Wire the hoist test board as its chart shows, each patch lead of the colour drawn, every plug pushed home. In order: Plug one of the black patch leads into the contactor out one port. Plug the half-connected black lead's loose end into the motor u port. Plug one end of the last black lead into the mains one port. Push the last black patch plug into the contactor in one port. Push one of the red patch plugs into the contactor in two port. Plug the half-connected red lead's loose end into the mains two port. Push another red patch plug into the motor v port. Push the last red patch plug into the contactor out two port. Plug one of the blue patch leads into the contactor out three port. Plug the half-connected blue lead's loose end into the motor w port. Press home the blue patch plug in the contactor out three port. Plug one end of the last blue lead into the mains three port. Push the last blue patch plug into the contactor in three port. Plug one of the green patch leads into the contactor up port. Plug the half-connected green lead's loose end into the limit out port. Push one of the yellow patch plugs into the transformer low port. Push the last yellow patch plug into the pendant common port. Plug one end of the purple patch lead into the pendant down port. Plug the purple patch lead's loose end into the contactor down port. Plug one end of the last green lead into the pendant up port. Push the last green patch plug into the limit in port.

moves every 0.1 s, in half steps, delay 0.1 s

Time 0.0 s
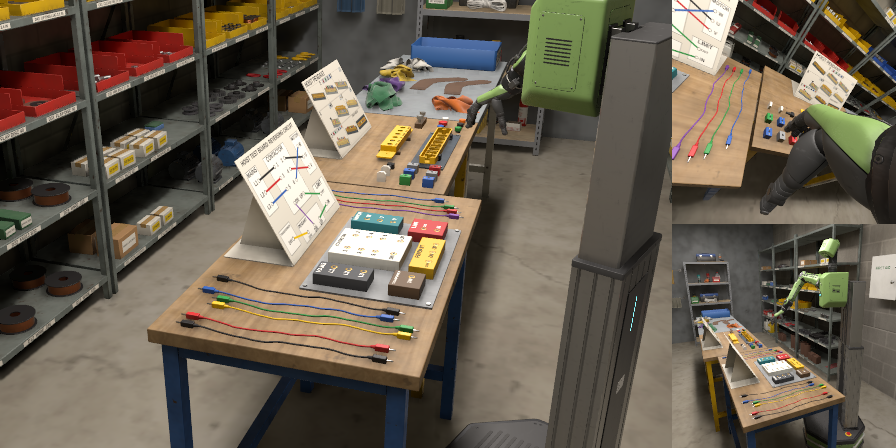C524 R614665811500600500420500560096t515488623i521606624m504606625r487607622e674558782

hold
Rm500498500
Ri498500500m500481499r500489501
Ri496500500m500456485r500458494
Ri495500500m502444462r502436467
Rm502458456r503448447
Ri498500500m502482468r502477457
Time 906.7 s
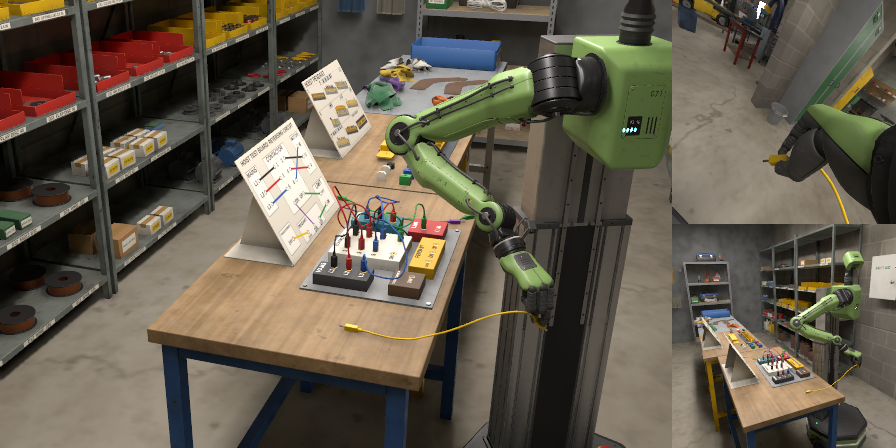C524 R606700590513598483538479410002t513533624i516556626m506545562r490543555e544632672

R494494492499494513500
R495496494498496510500
R497498497
Rt500511497i502489496
hold
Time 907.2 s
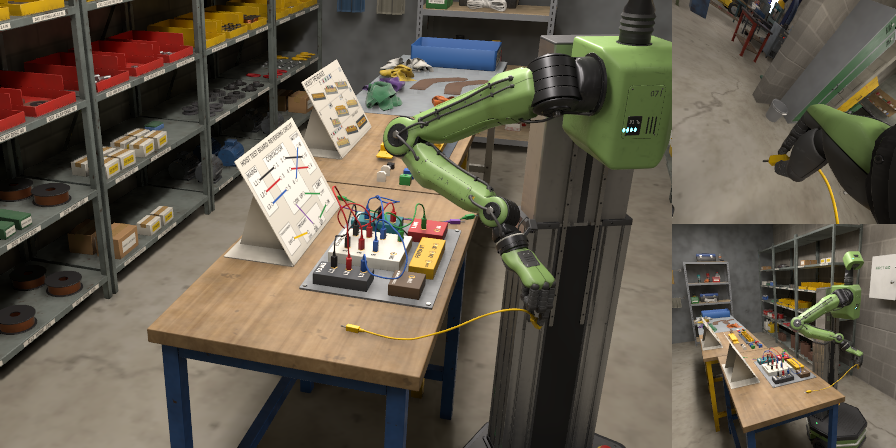C524 R604698589505598483543482412002t513533624i516556626m506545562r490543555e543632670

hold
hold
hold
hold
hold
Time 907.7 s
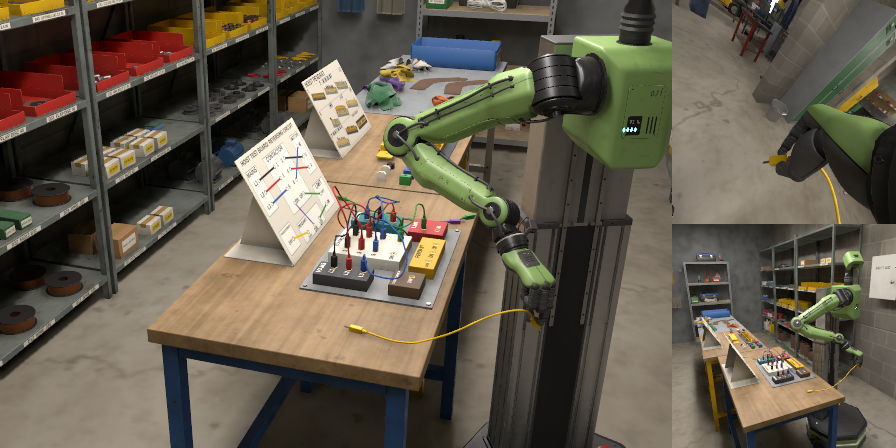C524 R604699589505598483543482412002t511533624i517556626m506545562r490543555e543632670

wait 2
B498500497
B491500487
B481500472
R498498505500500500500 B470501458
B461502445
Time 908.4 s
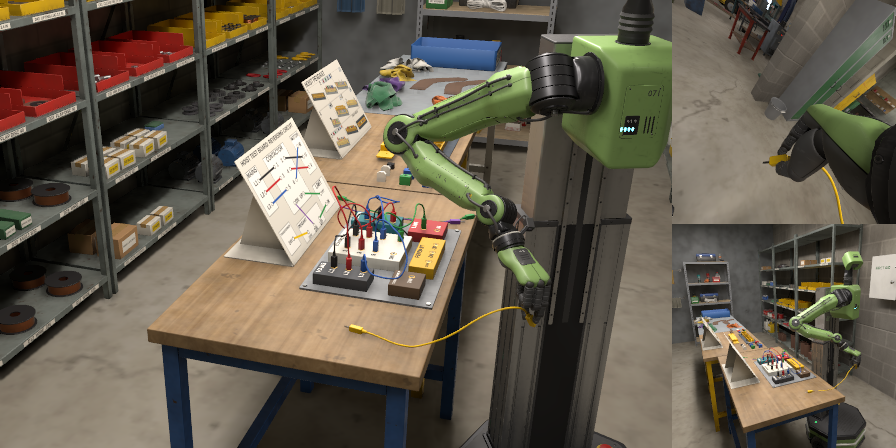C524 R600699595504598483539482409002t511533624i517556626m506545562r490543555e543632684

B455503435
Rt503512497 B450503429
B447504426
B446504425
R501500502 B447504426
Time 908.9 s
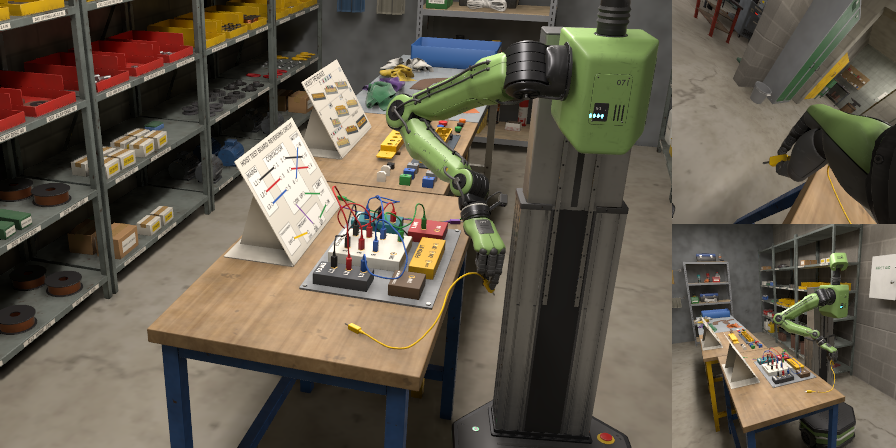C524 R585699636500598482515482403002t511534624i517556626m506545562r490543555e552632737

B451503432
B457503440
B464502451
B473501463
B483501478
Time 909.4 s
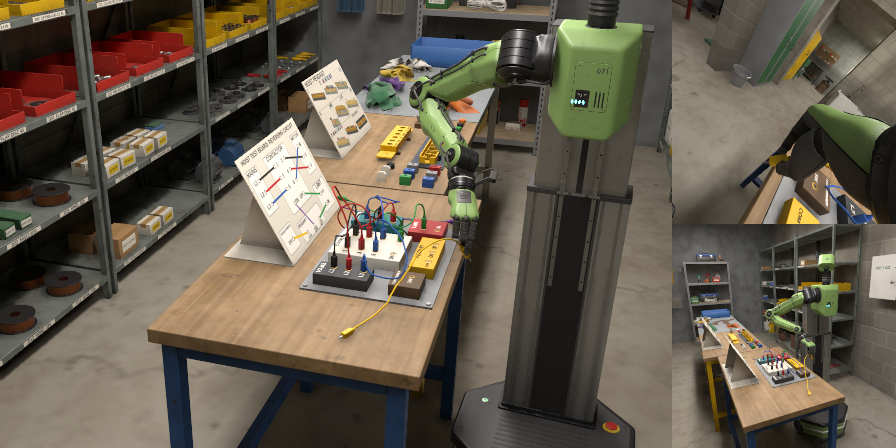C524 R581699674496598482493482402002t511534624i517556626m506545562r490543555e569632777

B493500490
R499500494
hold
hold
hold
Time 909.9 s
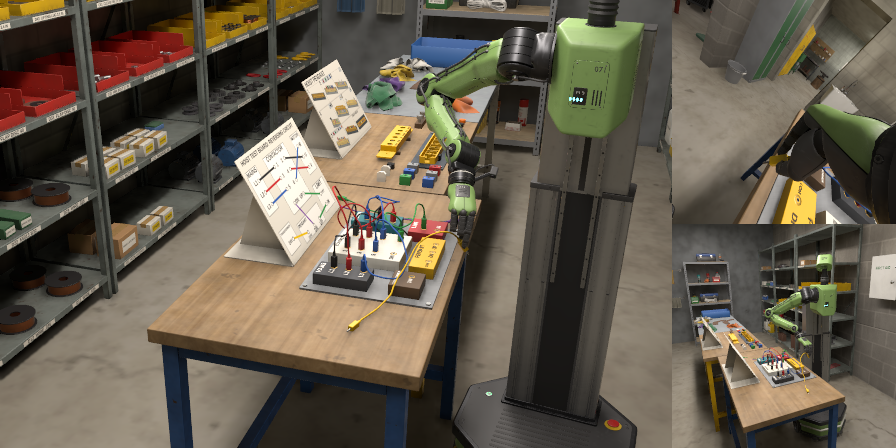C524 R580699678496598483490482402002t511534624i517556626m506545562r490543555e571632780

hold
hold
hold
R497500498501498503500
R493498496499496504500
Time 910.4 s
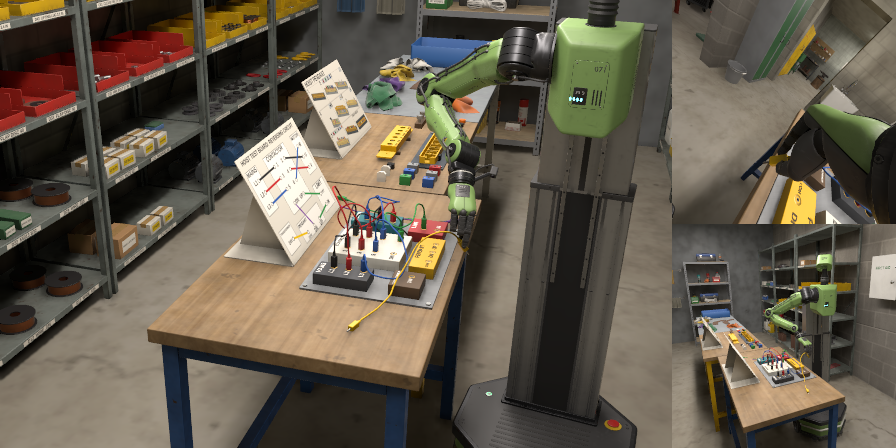C524 R580699679495598483490482402002t511534624i517556626m506545562r490543555e571632780

R490496490499494509500
R487494487499492512500
R486492485499490512500
R483490486499488512500
R481490485498490513500
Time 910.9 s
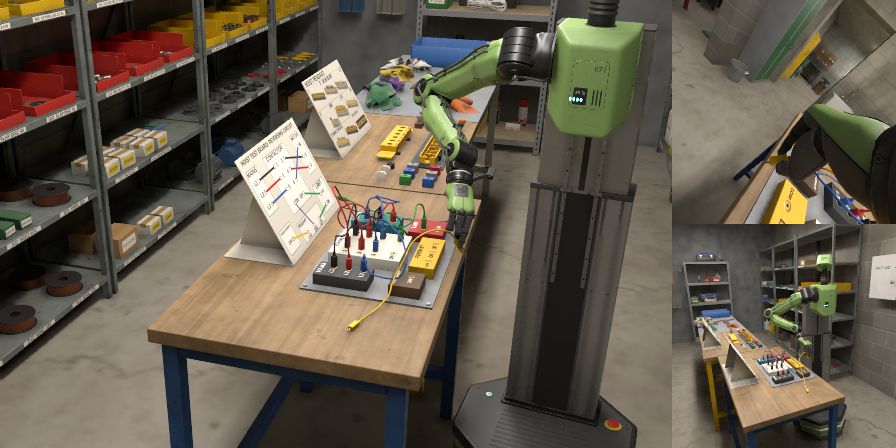C524 R577697676488598481499481402002t511534624i517556626m506545562r490543555e566631777

R481492482498490513500t504512497
R481492482498490513500
R479492481498490513500
R479490481497488515500
R478490485500486517500
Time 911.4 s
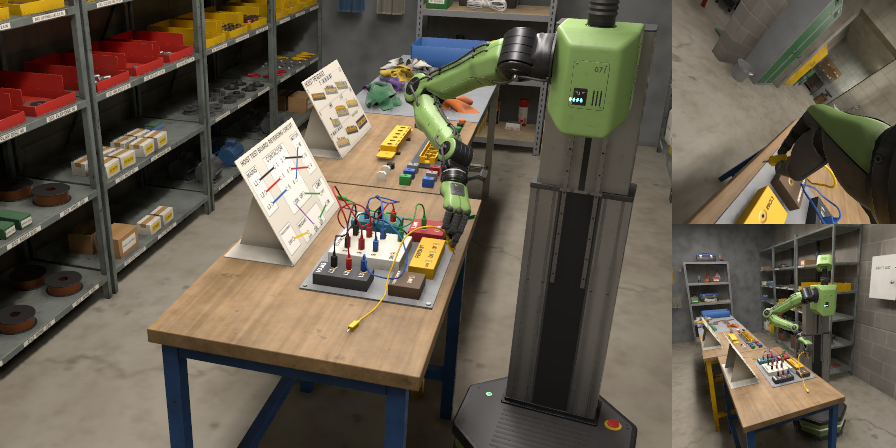C524 R571695671478595479510480402002t512533624i517556626m506545562r490543555e561631773

R479486488503484521500
R480484491506484523500
R480482494508482524500
R481482497508482527500
R481482497508482527500
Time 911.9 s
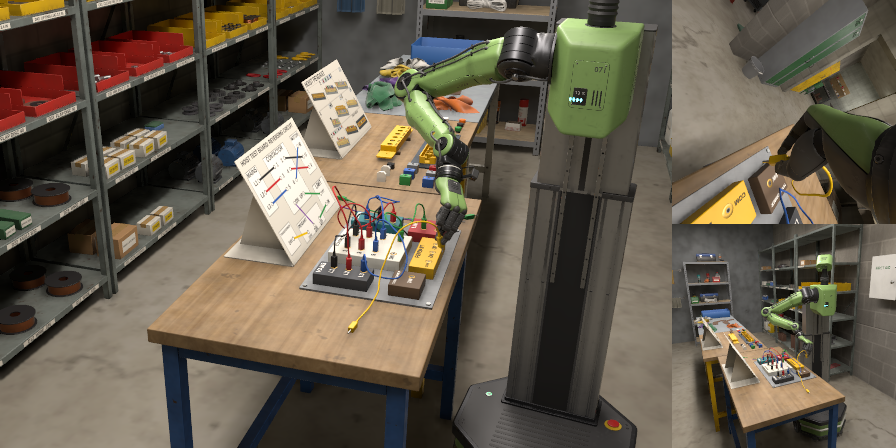C524 R565691669463590478529489405002t512533624i517556626m506545562r490543555e553626768

R481482497508484527500
R476486496508486524500
R470494494506492523500
R467508495502502516500
R470522494496512507500
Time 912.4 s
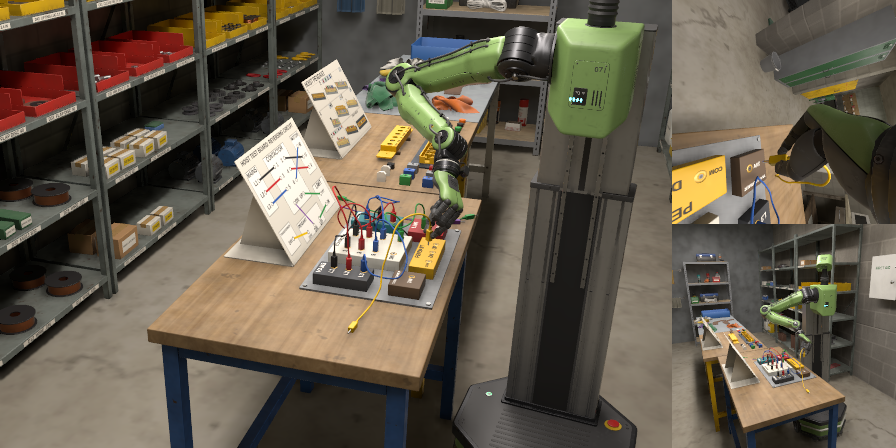C524 R558687667446581479540503408002t512534624i517556626m506545562r490543555e551625766

R473536494491516499500
R478544490489516498500
R486546488489512498500
R493542486488506499500
R496534488490502500500
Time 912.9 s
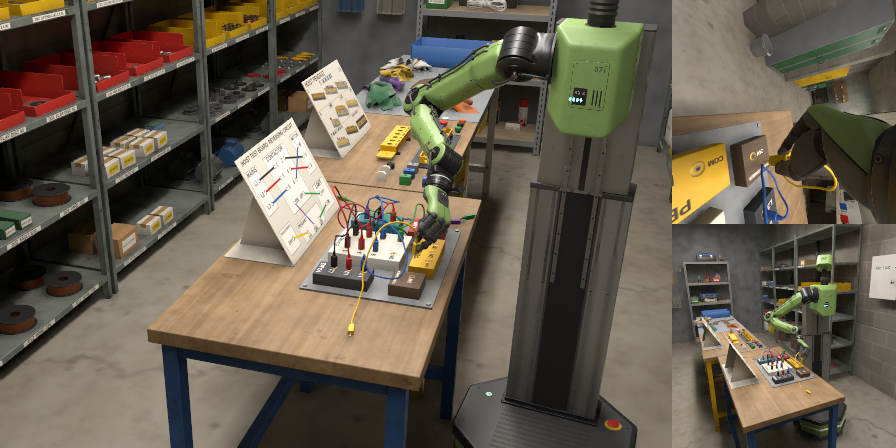C524 R552697665444580479529495404002t512534624i517556626m506545562r490543555e567642769

R498526492493502500500
hold
R501504498498500499500
R500500500
Rt502512496i501490496
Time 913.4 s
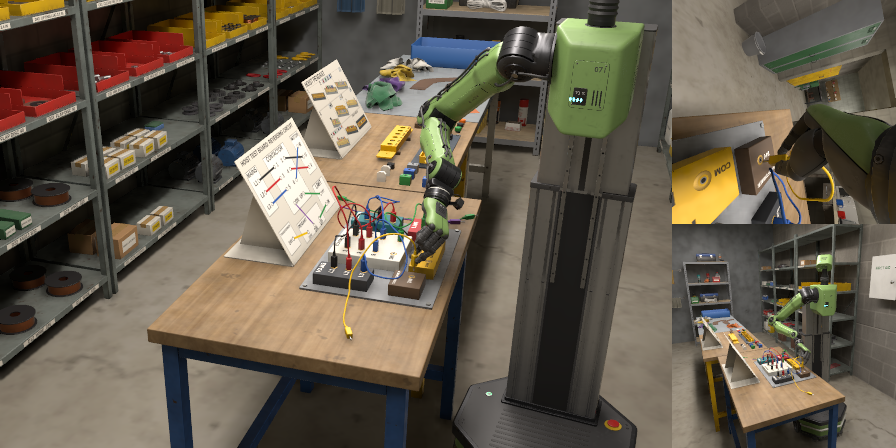C524 R552702664444579476528491404002t512534624i517556626m506545562r490543555e571646769

hold
R500498500499496502500
R497498501499492502500
R493500503498490503500
R493500503498488503500
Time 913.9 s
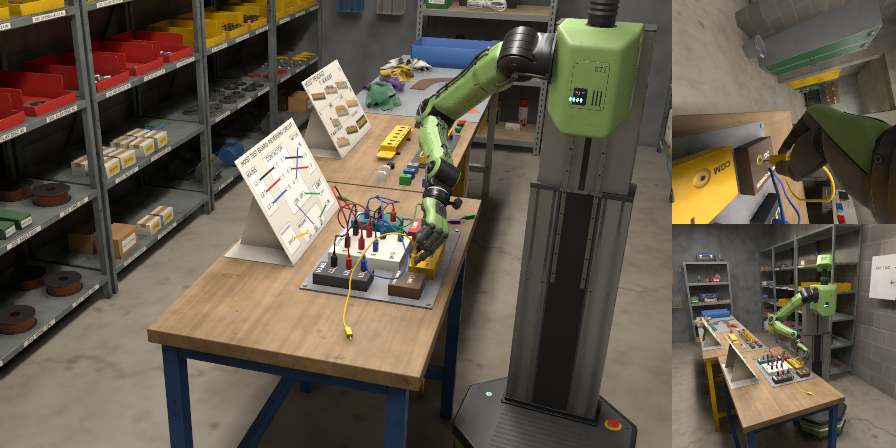C524 R551702664444579473532490406002t512534624i516557626m506545562r490543555e569644769

R495500504498484503500
R495498504498482503500
R495496504496480502500
R496498507497478501500
R497498508497476501500
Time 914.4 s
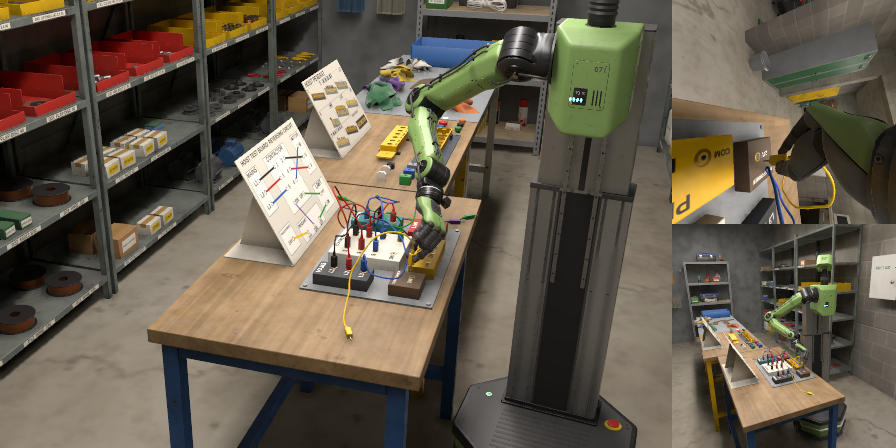C524 R550701664447577463546489412002t512534624i516557626m506545562r490543555e560634769

R499496509497474501500
R502494508498472499500
R503494509499472497500t501511497
R503496509498474496500
R505496511498474496500
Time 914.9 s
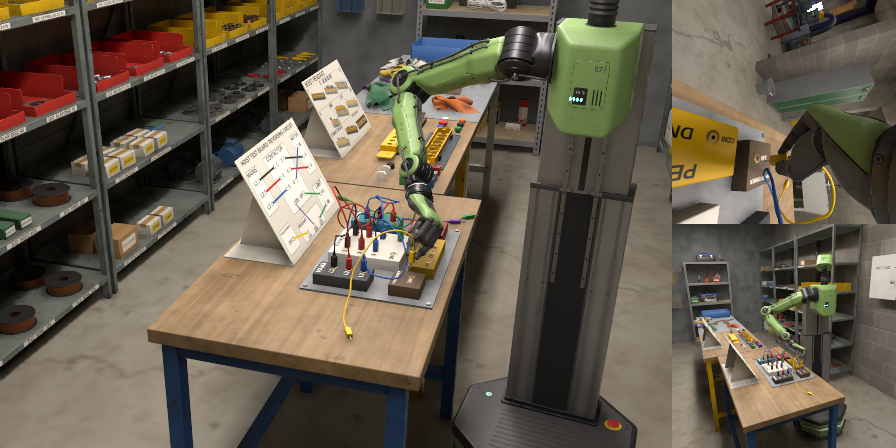C524 R550700666459576450566487426002t512534624i516557626m506545562r490543555e549622766

R507494512501476496500
R507494512501480496500
R504494508501484496500
R504496505501488496500
hold
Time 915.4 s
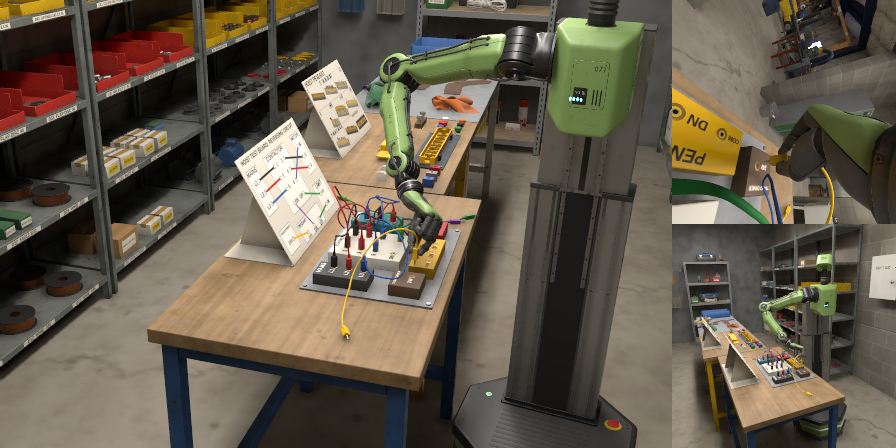C524 R552699668472577443578484440002t511534624i516557625m506545562r490543555e543614762

R501500498500502500500
R499502497499508502500
R499504494499514502500
R497506493499520502500
R497506491498522503500
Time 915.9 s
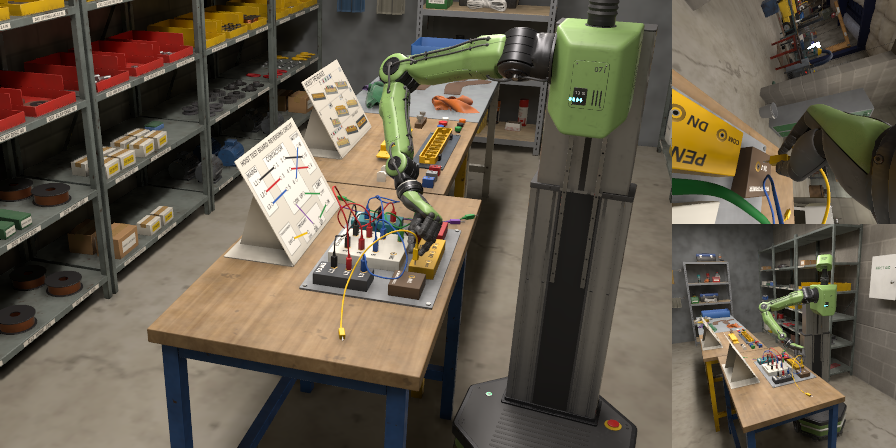C524 R552700668469577445574484435002t511534624i516557625m506545562r490543555e546618764

R498506489498524503500
R498506489499526502500
R500506490500524500500
R501504491500522500500
R501504491500522500500
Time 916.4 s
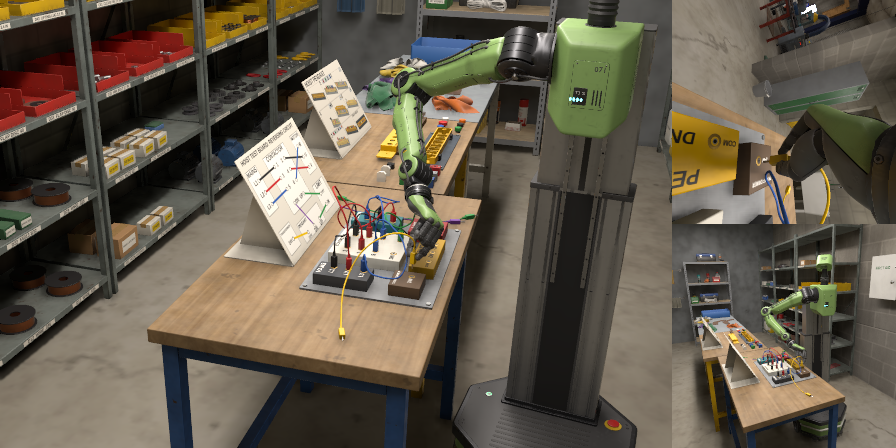C524 R551701665457576452559484421002t511534624i516557625m506545562r490543555e556629769

R503504492500520500500
R503504495501516498500
R503502495501514498500
R503502495501512498500
R503502495501510498500
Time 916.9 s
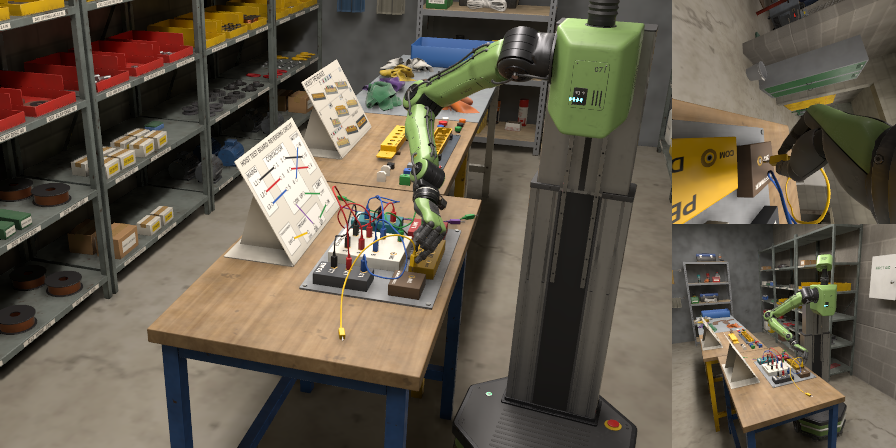C524 R551702664450577460545484412002t511534624i516557625m506545562r490543555e563637770

R502502497500508500500
R502500497500506500500
R501500498
hold
hold
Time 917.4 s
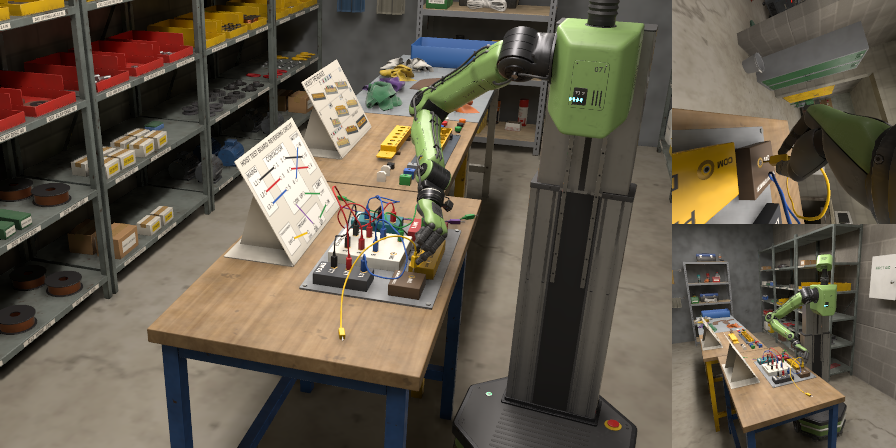C524 R551703664449578463541484410002t511534624i516557625m506545562r490543555e566640770

R497502501498500496500
R494506501496502492500
R494508498496504495500
R498506496498506499500
R499504494500508500500
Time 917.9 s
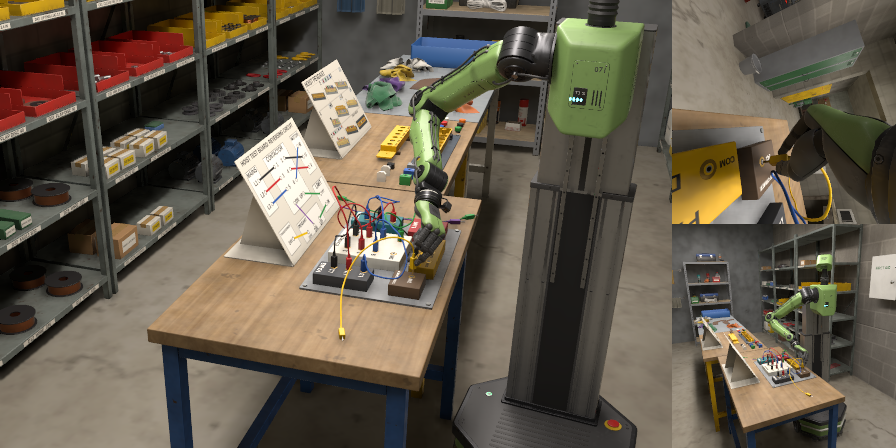C524 R550704663451578462538481410002t511534624i516557625m506545562r490543555e567641770

R499502494500508500500
R499502494500506500500
R499504497500504500500
R500504500
R500504500500502500500
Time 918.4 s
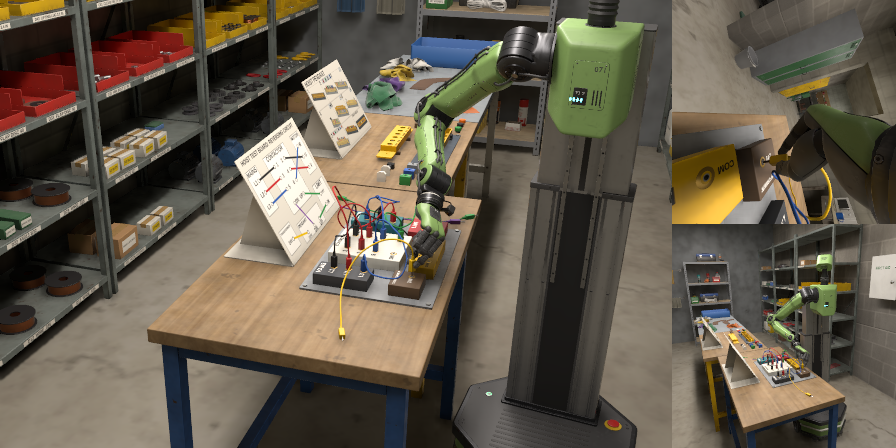C524 R550705662449579465533481408002t511534624i516557625m506545562r490543555e570644769

R502504501
R502504501
hold
hold
hold
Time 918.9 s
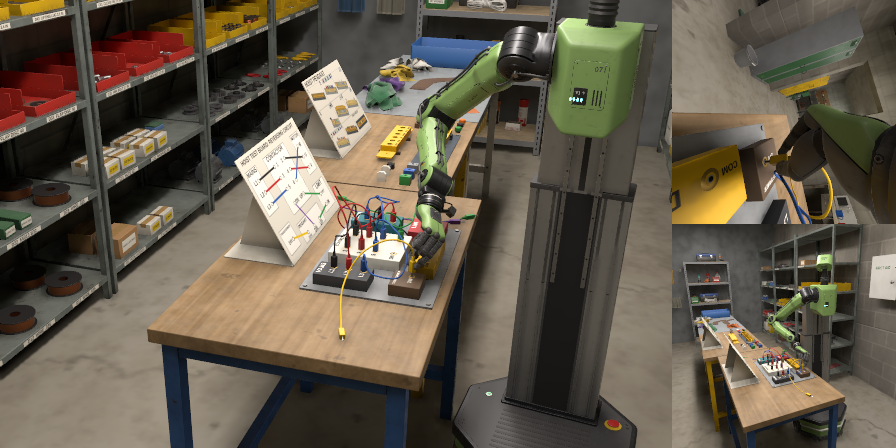C524 R550705663449578465533481408002t511534624i516557625m506545562r490543555e571645769

R499506502500502500500t502515495i502486495
R499510502502504501500t503517494i503483494
R499510502502506501500t504520493i504480492
R498510503t505522492i504476490
R496510502501504498500t505524490i500474488
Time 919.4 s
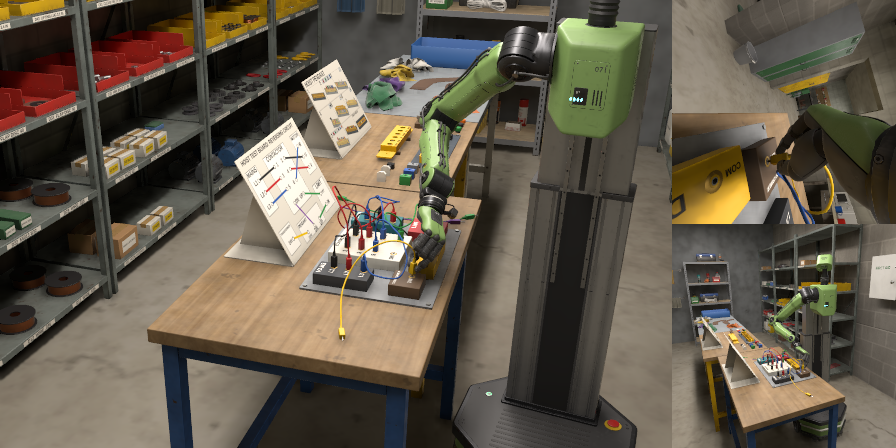C524 R551707663448579467530481407000t509538623i525554626m506545562r490543555e573647769

R497510505t509526489i497473486
Rt511529487i503468482
hold
Rt512530486i506467482
Rt512531486
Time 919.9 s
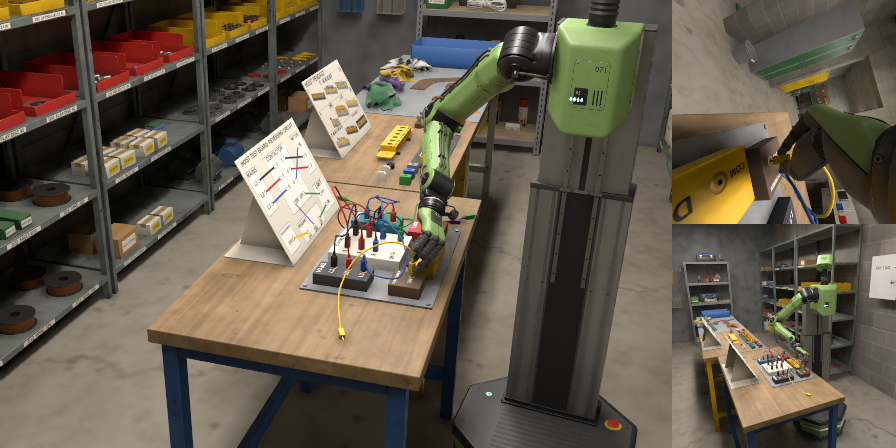C524 R551708663448579468529481406000t506537623i517556626m506545562r490543555e574648769

hold
hold
hold
R496500499
R498496496501500503500t512529488i506469484
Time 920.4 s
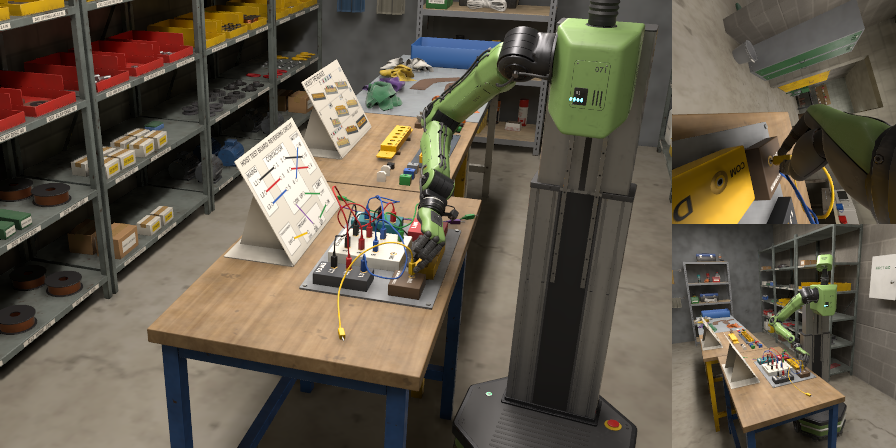C524 R551708663448579468529481406000t506537623i517556626m506545562r490543555e574648769

R498496496
Rt511528488i505470485
R497498498
R498500496500502500500
R498502499t511528489i505471486
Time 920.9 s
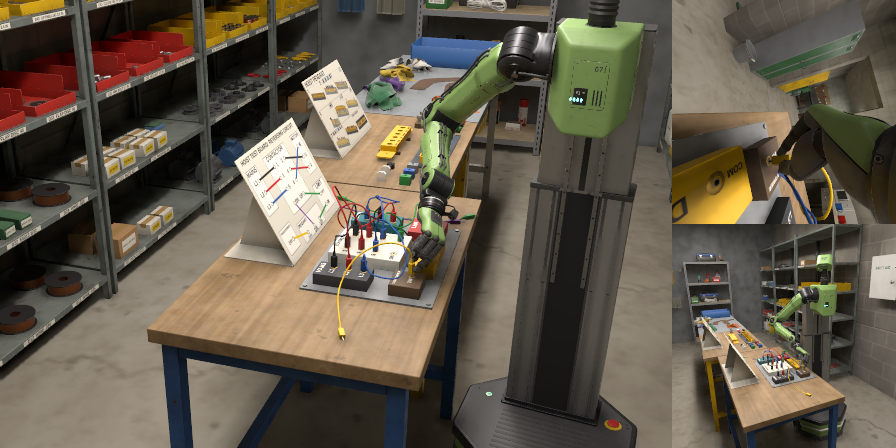C524 R550707662447579468529481406000t507536623i518555626m506545562r490543555e574648769

R499502502i504471486
R498504503t511528489
R498504503
R498506503
R496508502
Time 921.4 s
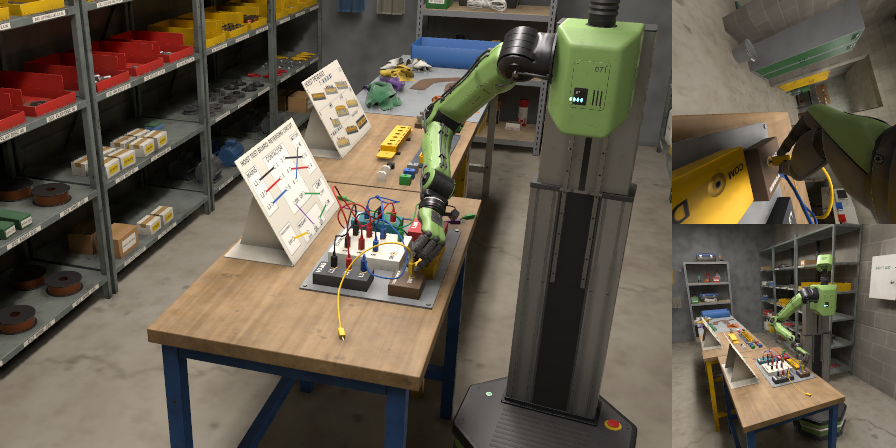C524 R551707663448579468529481406000t507536623i517555626m506545562r490543555e575648769

R494508501502502501500
hold
hold
hold
R496502502500500500500
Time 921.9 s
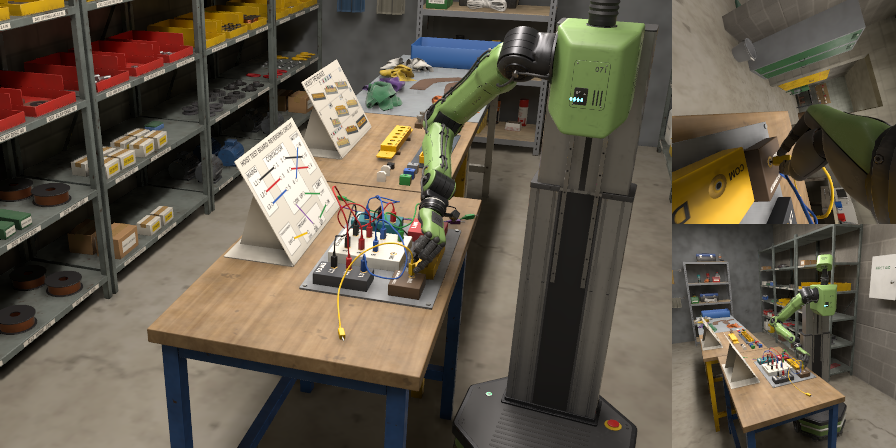C524 R551708662447579468528481406000t506536623i517555626m506545562r490543555e575649769

R497498501m500500501
Rt510520493i502480491m500499503r500499502
R497500501500500500500t509504499i500498498m500498507r500497506
Rt508493501i497510499m500500508r500499507
Rt508491501i494513499m500501507r500500507
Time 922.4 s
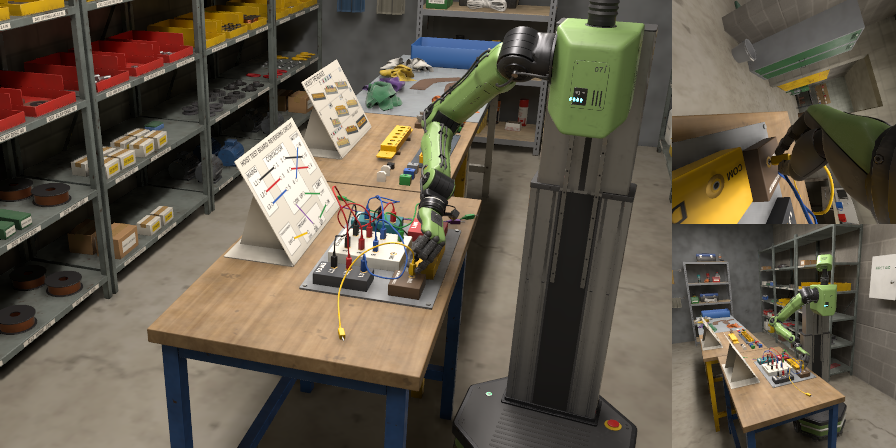C524 R550707663448579468528481406002t511534624i518558626m506543568r490541561e574648769

Rt506491501i496511499m500500506r500499505
Rt501496500i498506500
Ri499501500m500500501r500499502
Rt499501500m500500501
Ri500499500
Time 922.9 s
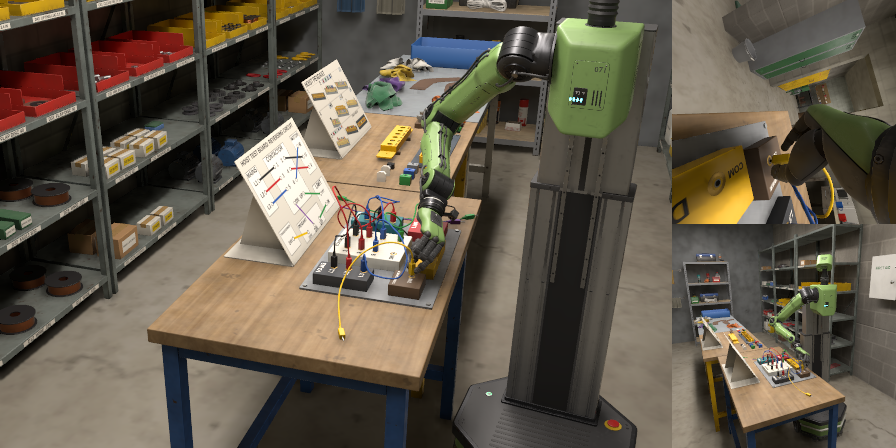C524 R550708662448579468528481406013t515527625i515567625m506544574r490540566e574648769

Ri500499500
R500498500502500501500
hold
R503500499503502502500
hold
R503500499503502502500
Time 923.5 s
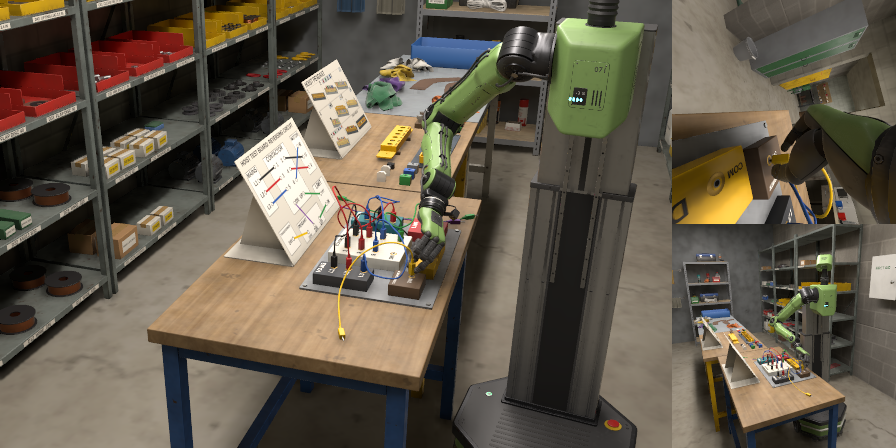C524 R551707662446579470528483405013t515527625i515567625m506544575r490540566e575649768

R502500501503502502500
R502498501503502502500
R502498501503502502500
R503498499503502502500
R503498499503502502500
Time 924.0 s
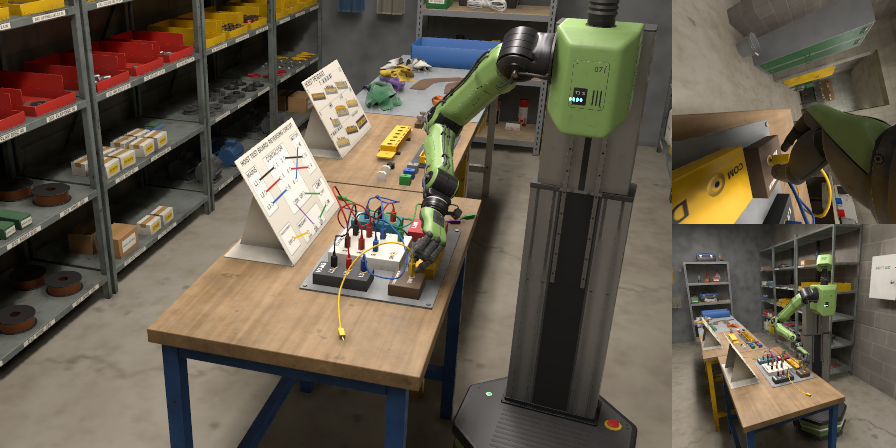C524 R551707663444579474527487405013t515527625i515567625m506544575r490540566e577650768

R502498501504504501500
R503500502506504502500
R504500501505502503500
R504498501505502503500
R503496502504502501500
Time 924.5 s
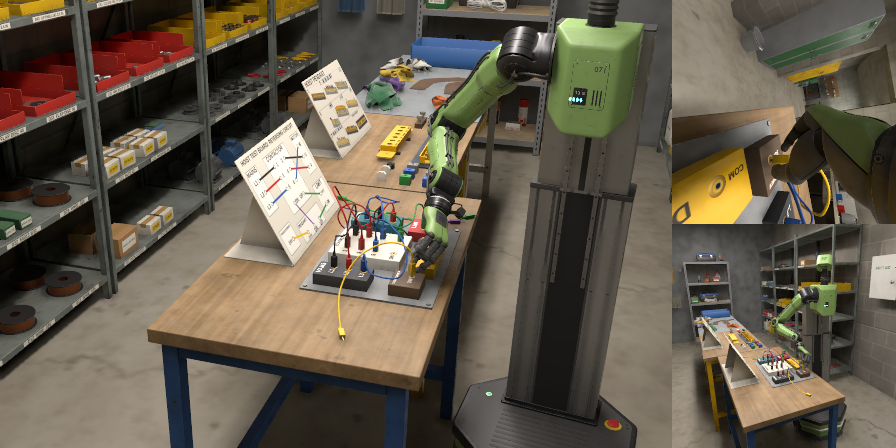C524 R552707663442579478524491403013t515527625i515567625m506544575r490540566e579652767

R503498502504502501500
R503500502506502502500
hold
R504498501504502501500
R503498502504502501500
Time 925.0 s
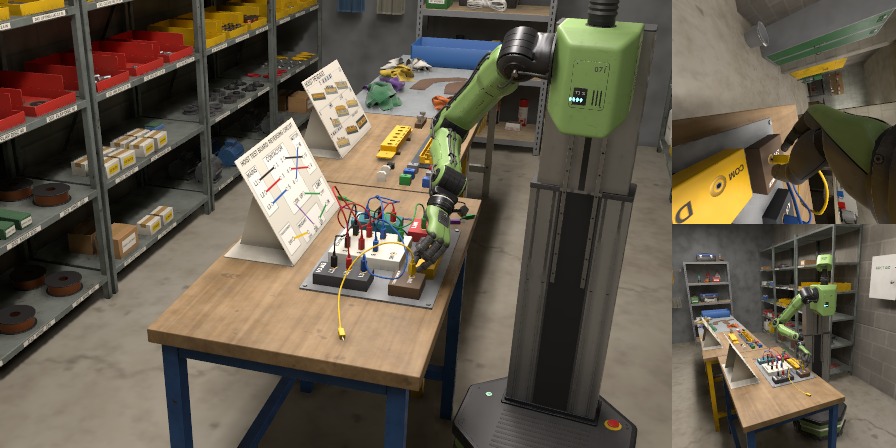C524 R552707664441579483523496403013t515527625i515567625m506544575r490540566e581654767

R502498501
R502498501503500502500
hold
R503500499502502501500
R503500499503502499500
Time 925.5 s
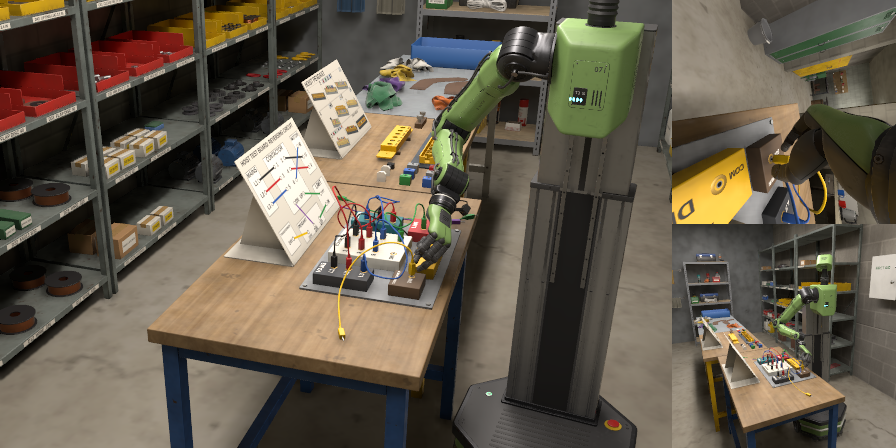C524 R553706664440579485522498402013t515527625i515567625m506544575r490540566e582655766

R502498501
hold
hold
R502500501
R503500499502500501500
hold
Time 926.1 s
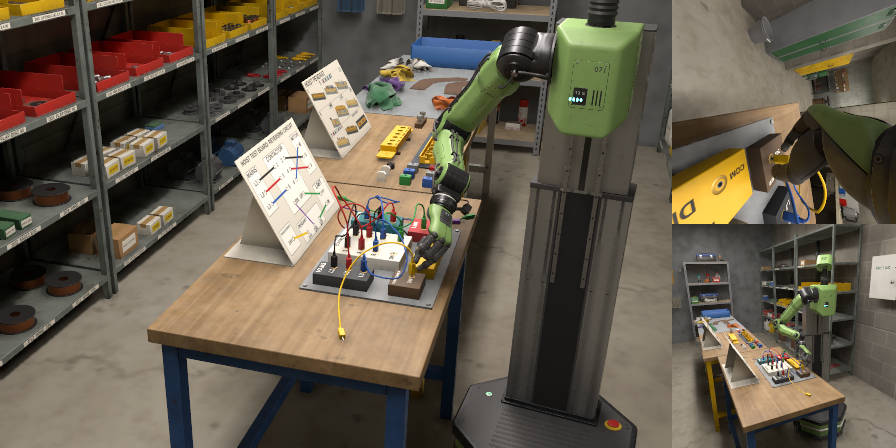C524 R553706665440579486521499402013t515527625i515567625m506544575r490540566e582655766

hold
hold
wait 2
R497500501
hold
hold
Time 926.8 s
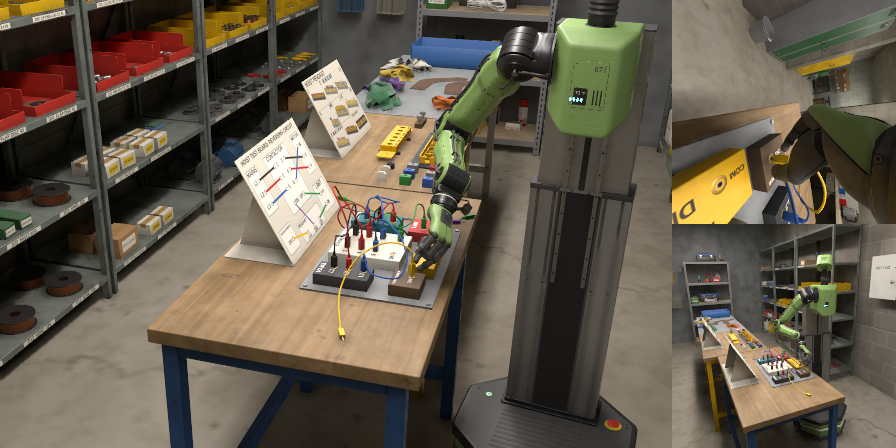C524 R553706665440579487521500402013t515527625i515567625m506544575r490540566e582655766

hold
R499500497500502500500
hold
R497500498
hold
R496500499
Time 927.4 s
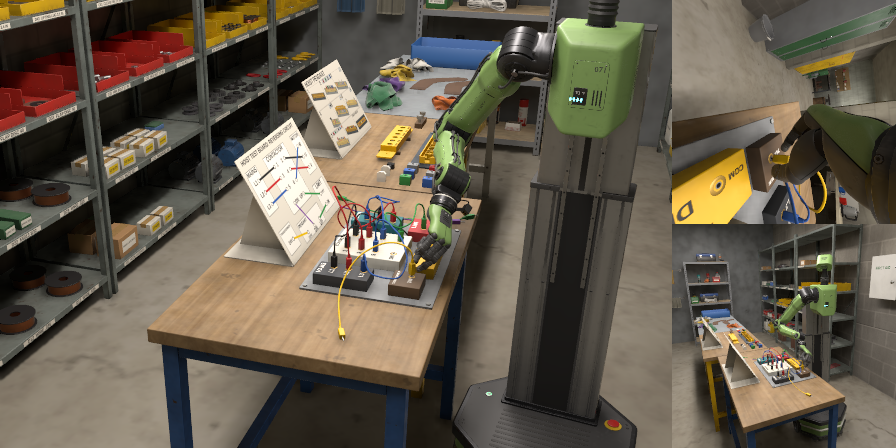C524 R552706664440579487520500402013t515527625i515567625m506544575r490540566e582656765

R497500498
R497500498500502500500
R497502498
R497502498
R497500498
